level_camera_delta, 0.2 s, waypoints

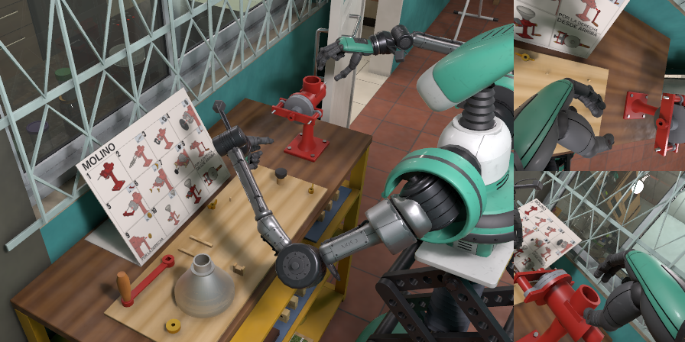R 212 740 1416, -60 80 -3, -80 -60 -5, 50, tips 15 15 124, 24 79 125, 6 80 125, -10 40 66, -21 39 59. L 17 845 1185, 74 30 61, 57 -76 -31, 40, tips 15 -19 124, 23 -74 126, 6 -75 125, -10 -40 66, -21 -39 59. Base. Camera 1024, 0 62 79, 100 0 0

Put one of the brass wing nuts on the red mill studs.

R500499500501500501501t500500500i500500501m500500501r500500500l500500500 L469508471501515535501t499501500i500500500m500500500r500500500l500500500 B500500500
